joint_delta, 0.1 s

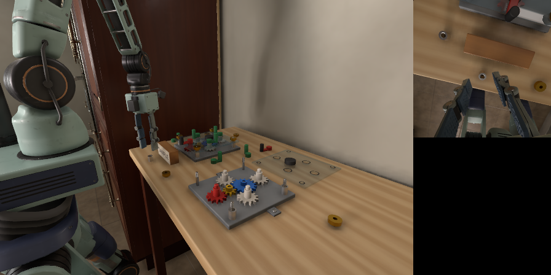R joints -14 14 17 142 -11 25 14, 287 145 71, 1 -1 -100, 44 -90 1, 46. Torso joints 396. Base. Camera 61 -583 332, 52 79 -32, 82 -56 -4

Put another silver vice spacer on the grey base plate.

R484528484503476471523488 B500500500
